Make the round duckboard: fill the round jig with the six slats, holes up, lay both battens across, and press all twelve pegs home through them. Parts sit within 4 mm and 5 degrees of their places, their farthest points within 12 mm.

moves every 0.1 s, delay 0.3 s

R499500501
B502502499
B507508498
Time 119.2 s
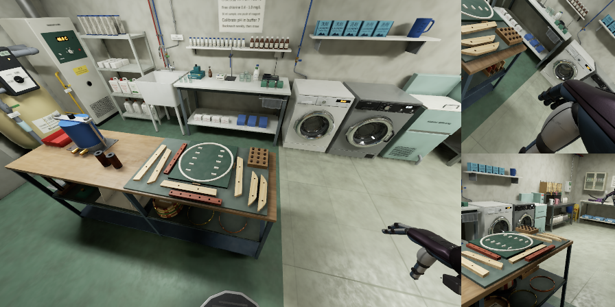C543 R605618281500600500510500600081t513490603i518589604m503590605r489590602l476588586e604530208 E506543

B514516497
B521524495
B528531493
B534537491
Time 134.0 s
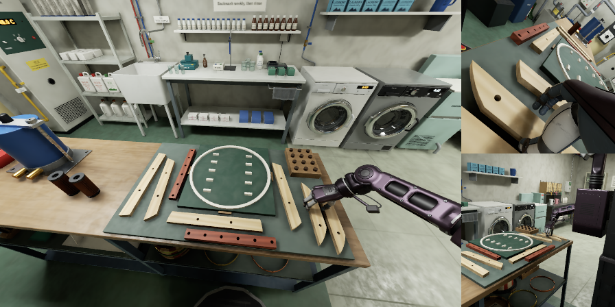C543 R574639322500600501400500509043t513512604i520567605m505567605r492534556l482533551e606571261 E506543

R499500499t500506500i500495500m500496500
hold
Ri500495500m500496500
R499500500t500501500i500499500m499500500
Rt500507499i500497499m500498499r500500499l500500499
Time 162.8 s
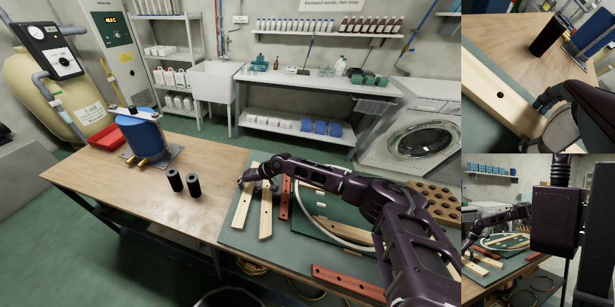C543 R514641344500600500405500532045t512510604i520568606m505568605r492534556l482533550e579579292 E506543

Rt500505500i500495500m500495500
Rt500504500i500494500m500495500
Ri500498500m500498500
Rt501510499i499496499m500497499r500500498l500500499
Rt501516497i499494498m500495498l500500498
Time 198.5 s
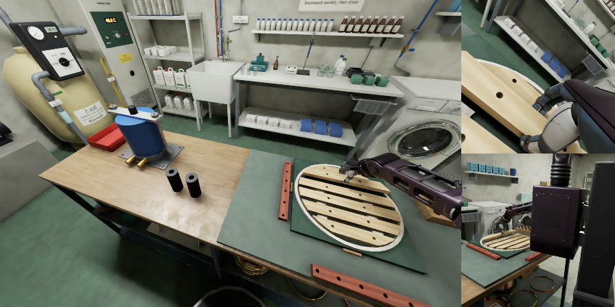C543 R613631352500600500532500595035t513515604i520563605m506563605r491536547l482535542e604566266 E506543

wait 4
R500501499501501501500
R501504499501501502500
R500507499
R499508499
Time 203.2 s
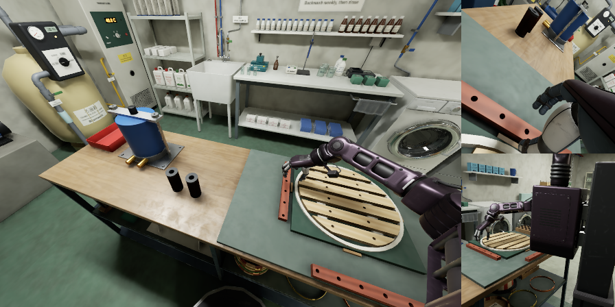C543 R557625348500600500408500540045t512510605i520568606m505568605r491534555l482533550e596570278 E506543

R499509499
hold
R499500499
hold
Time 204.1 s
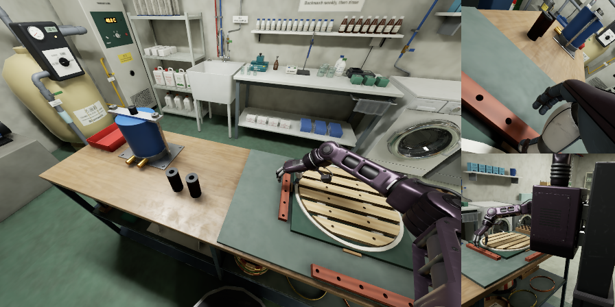C543 R554632348500600500405500532045t512510605i520568606m505568605r491534555l482533550e593574281 E506543

R499512500t501509499i500495499m500496499r500500499l501500499
R499509500t500501500i500500499m500499500r500500501l501500500
Ri500501500m500501501
R499501499t500497500r500500501
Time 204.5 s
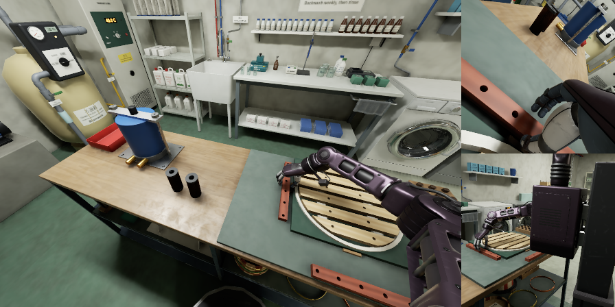C543 R554638348500600500405500533033t512517604i520562606m505562605r491534555l482533550e592577281 E506543

Rt500498500m500501500
hold
hold
Rt500505500i500495500m500495500
R499500499
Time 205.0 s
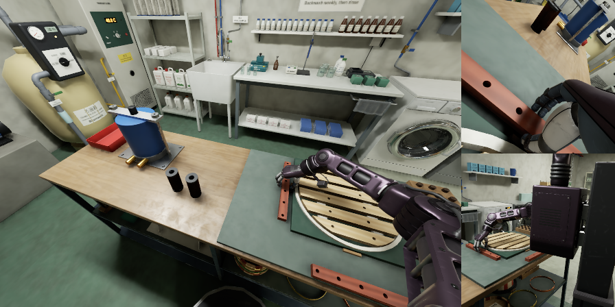C543 R554640348500600500405500532033t512516604i520562605m505562605r491534556l482533550e591578281 E506543

Rt500505500i500494500m500495500
Rt500502500i500498500m500499500
Rt501508499i499496499m500497499r500500498l500500499
Rt501514496i499494498m500494497l500500498
Rt502516496i499493498m500493497r500500497
R499499500t502517496i499492498m499492498l501500498
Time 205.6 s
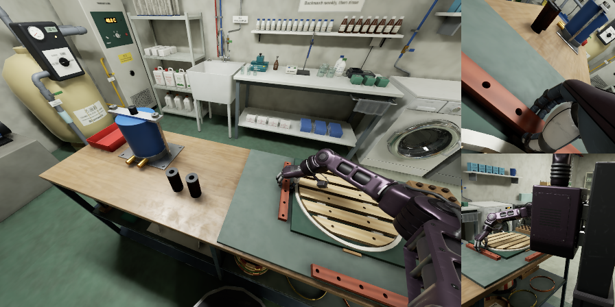C543 R554640348500600500405500533027t512519605i520558606m505559606r491534556l482533550e591578281 E506543

R499490500t502516496r500500498l501500498
R499478500r500500498
R499466499r500500498l500500498e508481497
R499461498
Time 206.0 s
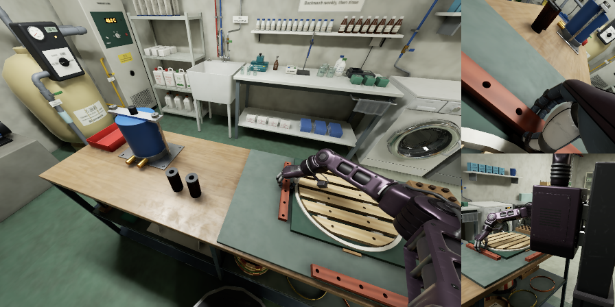C543 R554640348500600500405500532025t513520604i520558605m505558605r492534553l482533547e591578281 E506543

R499461499t501516496m500493497r500500498l500500498
R499467499
R499480500r500501498l500501498
hold
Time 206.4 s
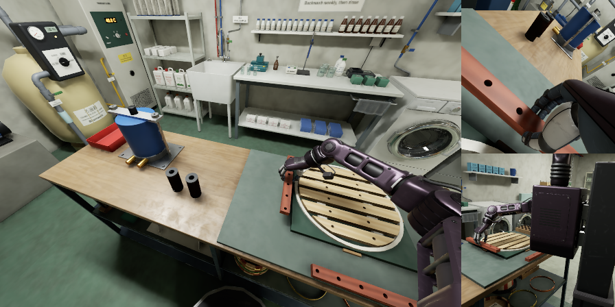C543 R554627348500600501405500533025t513520604i519558605m505558606r492534551l482533545e594572281 E506543

R499498500
hold
Rr500501499l500501499
B499498501
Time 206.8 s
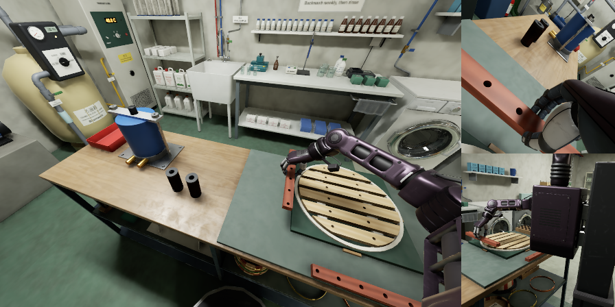C543 R554620348500600500405500533025t513520604i519558605m505558605r492534548l482534543e595568280 E506543

B497492504
B493483509
B489473514
B486465519
B484457523
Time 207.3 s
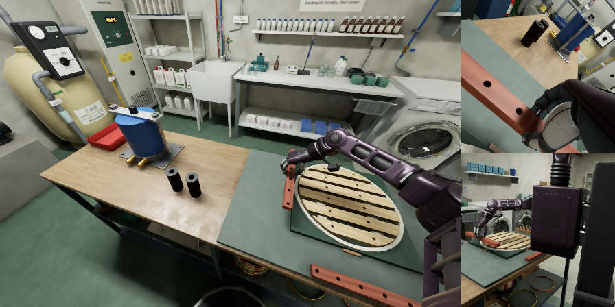C543 R555620348501600500405501532025t513520604i519558605m505558605r492535548l482535542e596568280 E506543

B482450526
B480447528
B478443530
B477440532
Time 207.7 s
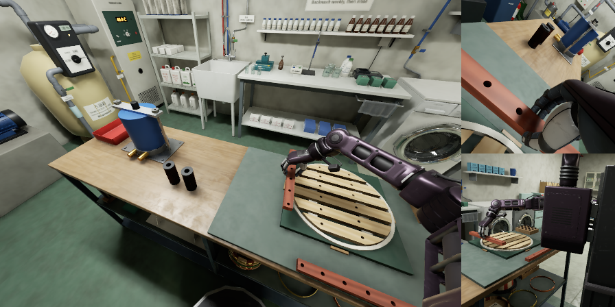C543 R554620348500600500405500533025t513520604i519558605m505558605r492535548l482535542e595568279 E506543

B478439532
R499500500 B479441532
Rt500516496i500492498m500493498r500501499 B479443530
B479446529
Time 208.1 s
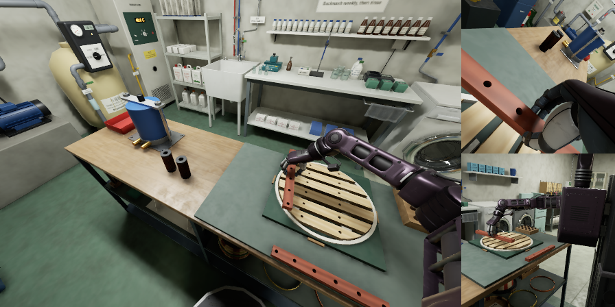C543 R554620349500600500405500533025t513520604i519558605m505558605r492535548l482535542e595568281 E506543

B481452526
B484458523
B487465518
B490473514
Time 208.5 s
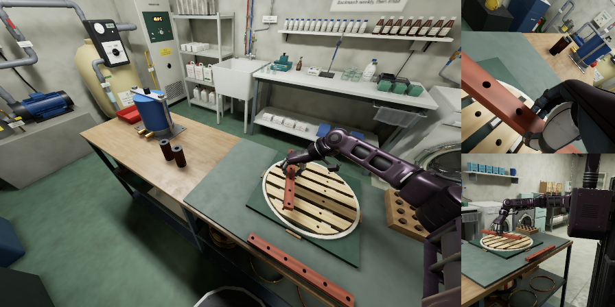C543 R554620348500600500405500532025t512520604i520558605m505558605r492536547l482535542e594568280 E506543

B493481510
B496491505
hold
hold
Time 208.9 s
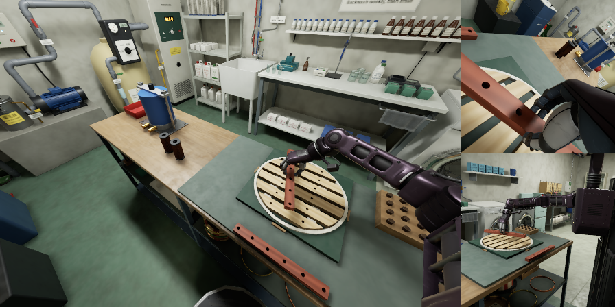C543 R554620348500600500405500532025t512520604i520558605m505558605r492536547l482535542e594568281 E506543

hold
hold
hold
Rt502516496
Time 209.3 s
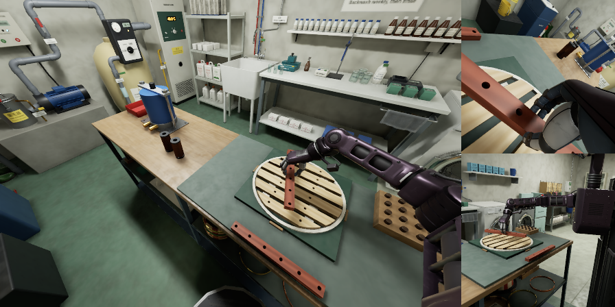C543 R554620348501600500405500532025t512520604i520558605m505558605r492536547l482535542e595568280 E506543

hold
hold
R499499501500503500500
R498499504500507500500
R497500508500512500500
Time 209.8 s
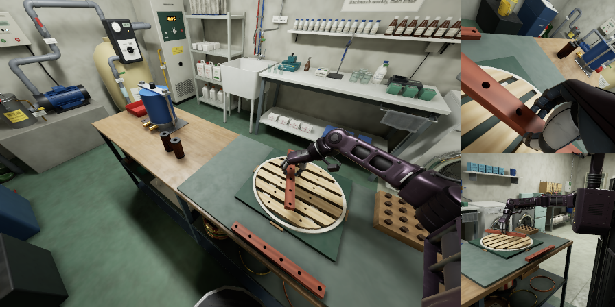C543 R554620348500600500405500533025t512520604i520558605m505558605r492536547l482535542e595568280 E506543

R495502511500515500500
R495510512500516500500
R496518510500515500500
R497522506500510500500t503516496
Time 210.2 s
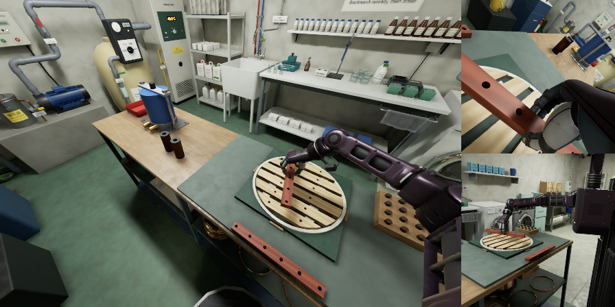C543 R554620350500600500409500541025t512520604i520558605m505558605r492536547l482535542e595568280 E506543

R498519503501505500500
R499511500
hold
hold
